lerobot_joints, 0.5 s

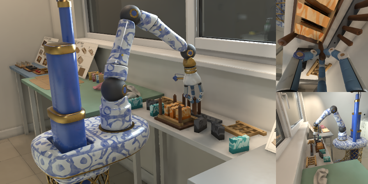R joints -32 24 -45 115 26 42 -20, 492 -46 123, 14 -2 -99, 98 -13 14, 11, tips 0 -14 145, 11 6 146, -12 7 146. Torso joints 456. Base. Camera -615 -1195 627, 53 80 -27, 82 -57 -5
{"j1.pos": -32.0, "j2.pos": 23.6, "j3.pos": -45.3, "j4.pos": 115.2, "j5.pos": 25.6, "j6.pos": 42.0, "j7.pos": -20.5, "grip.pos": 8, "thumb_x.pos": 0.0, "thumb_y.pos": -13.6, "thumb_z.pos": 145.2, "index_x.pos": 11.5, "index_y.pos": 6.3, "index_z.pos": 145.7, "middle_x.pos": -12.1, "middle_y.pos": 6.9, "middle_z.pos": 145.7, "t1.pos": 456.4, "forward.pos": 0.0, "left.pos": 0.0, "turn_left.pos": 0.0}

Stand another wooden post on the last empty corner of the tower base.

{"j1.pos": -30.0, "j2.pos": 26.2, "j3.pos": -43.6, "j4.pos": 113.8, "j5.pos": 26.9, "j6.pos": 43.2, "j7.pos": -21.8, "grip.pos": 12, "thumb_x.pos": 0.0, "thumb_y.pos": 9.0, "thumb_z.pos": 130.6, "index_x.pos": -17.3, "index_y.pos": -9.7, "index_z.pos": 121.9, "middle_x.pos": 17.6, "middle_y.pos": -10.2, "middle_z.pos": 120.9, "t1.pos": 456.4, "forward.pos": 0.0, "left.pos": 0.0, "turn_left.pos": 0.0}
